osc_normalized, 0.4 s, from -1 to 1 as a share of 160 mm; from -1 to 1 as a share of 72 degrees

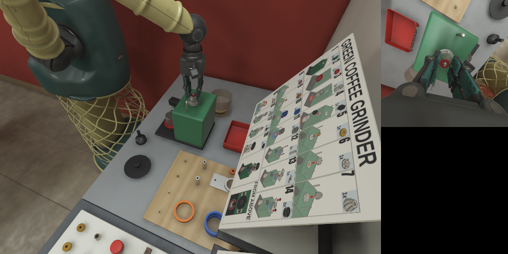R 650 -143 1006, 1 0 -100, -99 -15 -1, 27. Camera 879 -715 1491, -26 61 -75, 93 37 -2

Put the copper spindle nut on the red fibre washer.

[-0.001, 0.001, 0.021, 0.000, 0.000, 0.000, 0.46]
